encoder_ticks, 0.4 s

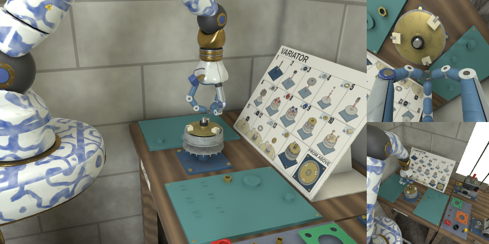R joints -3 34 14 100 -11 46 -79, 527 113 917, 1 0 -100, -19 98 0, 19, tips 0 -19 132, 15 8 132, -15 8 132. Torso joints 544. Base. Camera 205 -702 1265, 26 88 -40, 96 -29 0
2016,2440,2210,3183,1921,2577,1153,19,0,-19,132,15,8,132,-15,8,132,544,0,0,2048

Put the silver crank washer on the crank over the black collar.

2094,2347,2220,3282,1941,2575,1082,4,0,-17,131,11,6,130,-11,6,130,544,0,0,2048
